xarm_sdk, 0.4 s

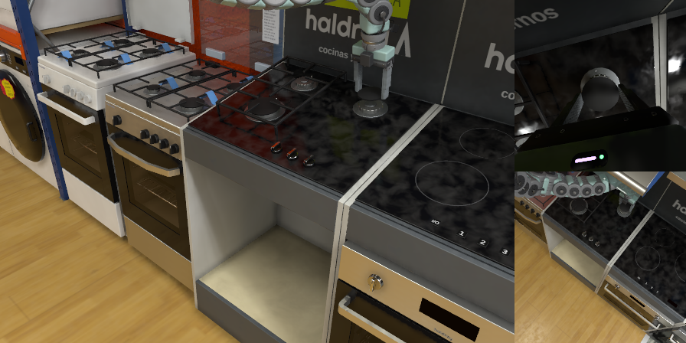R 785 -86 969, 17 7 -98, 35 -94 0, 79. Base. Camera -135 -1106 1484, 40 76 -52, 89 -46 1
arm.set_servo_cartesian([784.5, -85.6, 968.7, 179.9, -10.7, 20.8])
arm.set_gripper_position(608)
base.move(0.0, 0.0, 0.0)

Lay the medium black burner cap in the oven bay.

arm.set_servo_cartesian([775.7, -88.9, 967.1, 179.9, -10.8, 20.7])
arm.set_gripper_position(533)
base.move(0.0, 0.1, 0.0)
